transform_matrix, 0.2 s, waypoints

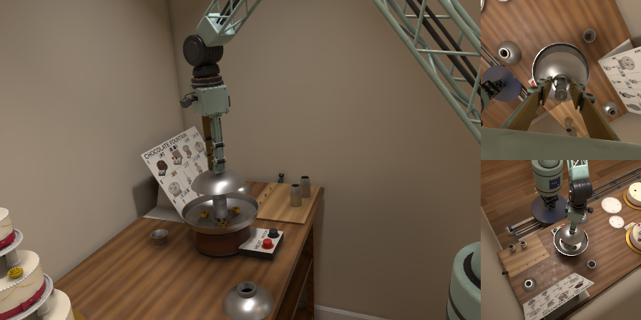R 770 -244 287, -1 -1 -100, 71 -71 0, 49. Camera 286 708 665, 37 -87 -33, -93 -36 -7
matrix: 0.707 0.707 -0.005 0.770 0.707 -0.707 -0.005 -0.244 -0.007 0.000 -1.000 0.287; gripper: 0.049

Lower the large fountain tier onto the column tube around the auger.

matrix: 0.707 0.707 -0.001 0.770 0.707 -0.707 -0.006 -0.244 -0.005 0.004 -1.000 0.252; gripper: 0.036
